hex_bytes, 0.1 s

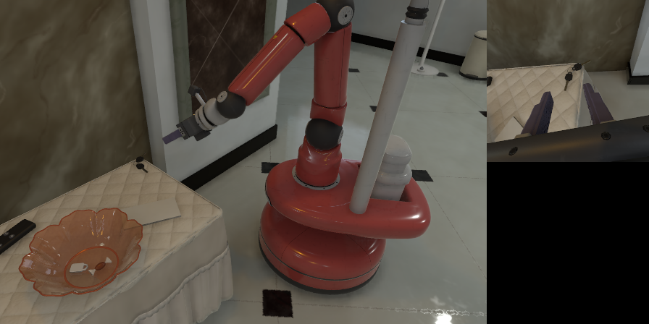R -190 524 870, -77 60 22, 38 16 91, 45. Camera 656, 2 57 82, 100 -3 0

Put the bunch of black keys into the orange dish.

7FB7FC9337B57F77BD966
